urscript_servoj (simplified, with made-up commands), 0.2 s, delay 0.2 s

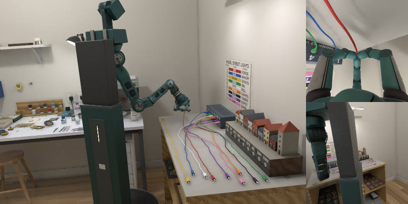R joints 46 14 109 -22 -92 -87, 420 -347 67, 59 -16 -79, 60 75 29, 1, tips 0 -10 137, 9 5 136, -5 3 134. Torso joints 666. Base. Camera -1257 -938 572, 86 45 -24, 45 -89 -7
servoj([0.8067, 0.2480, 1.8946, -0.3802, -1.5986, -1.5230])
rq_move(253)
set_thumb([0.000, -0.010, 0.137])
set_index([0.009, 0.005, 0.136])
set_middle([-0.005, 0.003, 0.134])
set_torso([0.666])
set_base([0.000, 0.000, 0.0000])

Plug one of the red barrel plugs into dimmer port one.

servoj([0.6667, 0.3990, 1.6362, -0.6199, -1.7377, -1.0208])
rq_move(255)
set_thumb([0.000, 0.000, 0.128])
set_index([-0.004, -0.002, 0.125])
set_middle([0.004, -0.002, 0.127])
